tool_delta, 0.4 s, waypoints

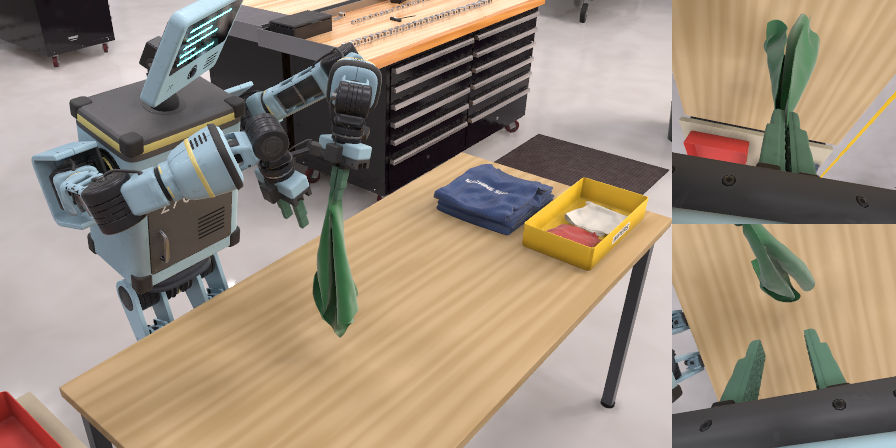R -101 711 1238, 19 96 23, 69 3 -73, 40. L -16 710 1328, -19 96 -22, 75 0 -67, 2. Base. Camera 1138, -1 51 86, 100 2 0

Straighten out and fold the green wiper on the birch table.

R466501480503523500500 L501500492500504501498 B500500500
